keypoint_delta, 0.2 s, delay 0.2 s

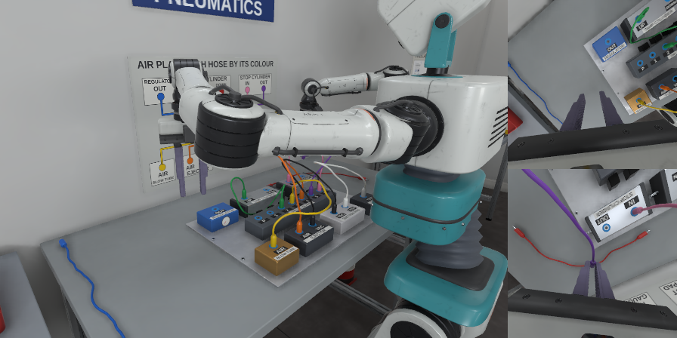R 203 356 1214, -2 99 11, -100 -1 -10, 13. L -141 291 682, 0 100 0, 96 0 29, 36. Base. Camera 462, 0 33 94, 100 -1 0

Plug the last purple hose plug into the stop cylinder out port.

R491488485492497425517497429 L500500500 B500500500
